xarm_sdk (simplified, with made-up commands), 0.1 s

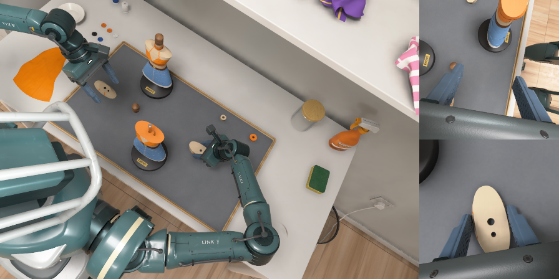R 458 -219 22, 2 51 -86, 100 -4 0, 49. L 361 91 267, 0 -50 -86, -100 -1 0, 70. Base. Camera 56 -276 1074, 40 4 -92, 52 -84 18
right.set_servo_cartesian([457.6, -218.9, 21.8, -179.7, -30.7, 87.4])
right.set_gripper_position(382)
left.set_servo_cartesian([360.9, 91.3, 267.3, 179.7, -30.2, -89.3])
left.set_gripper_position(539)
base.move(0.0, 0.0, 0.0)

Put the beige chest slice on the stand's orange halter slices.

right.set_servo_cartesian([454.5, -215.6, 57.6, -179.4, -30.6, 87.2])
right.set_gripper_position(346)
left.set_servo_cartesian([361.1, 91.2, 267.3, 179.7, -30.2, -89.3])
